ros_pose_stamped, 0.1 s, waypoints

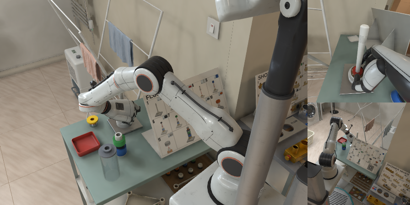R 729 -24 65, 40 -26 -88, -54 -84 0, 26, tips 23 33 154, 24 100 157, 9 62 105, -14 57 94, -31 56 84. Base. Camera -233 575 1035, 60 -50 -62, -65 -76 -3
pose: {position: {x: 0.7294, y: -0.0243, z: 0.0651}, orientation: {x: 0.930, y: -0.273, z: 0.235, w: 0.071}}
gripper: {position: 0.0264}
thumb: {thumb_x: 0.0231, thumb_y: 0.0331, thumb_z: 0.1545}
index: {index_x: 0.0236, index_y: 0.0997, index_z: 0.1565}
middle: {middle_x: 0.0093, middle_y: 0.0617, middle_z: 0.1052}
ring: {ring_x: -0.0139, ring_y: 0.0572, ring_z: 0.0937}
little: {little_x: -0.0306, little_y: 0.0555, little_z: 0.0842}
base: {forward: 0.0000, left: 0.0000, turn_left: 0.000}

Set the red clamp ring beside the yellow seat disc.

pose: {position: {x: 0.7295, y: -0.0242, z: 0.0633}, orientation: {x: 0.930, y: -0.272, z: 0.236, w: 0.070}}
gripper: {position: 0.0262}
thumb: {thumb_x: 0.0231, thumb_y: 0.0331, thumb_z: 0.1544}
index: {index_x: 0.0229, index_y: 0.0993, index_z: 0.1562}
middle: {middle_x: 0.0093, middle_y: 0.0614, middle_z: 0.1045}
ring: {ring_x: -0.0140, ring_y: 0.0573, ring_z: 0.0936}
little: {little_x: -0.0299, little_y: 0.0547, little_z: 0.0830}
base: {forward: 0.0000, left: 0.0001, turn_left: 0.001}
